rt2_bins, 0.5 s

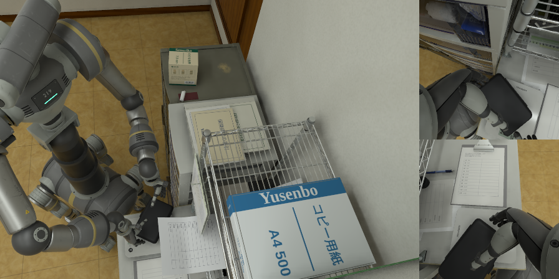R 472 -71 818, 17 70 -69, 32 -70 -64, 81, tips 13 -11 103, 18 89 104, 4 89 106, -11 90 102, -24 88 86. L 446 59 858, 32 -62 -72, 4 -75 66, 81, tips 13 11 103, 17 -89 104, 3 -90 105, -10 -90 102, -24 -88 86. Camera 761 -248 2171, -20 45 -87, 83 55 10

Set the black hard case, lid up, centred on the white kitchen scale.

0 129 130 102 128 128 128 0 128 128 128 128 128 128 128 128 128 128 128 128 128 128 128 127 140 77 124 119 129 0 128 128 128 128 128 128 128 128 128 128 128 128 128 128 128
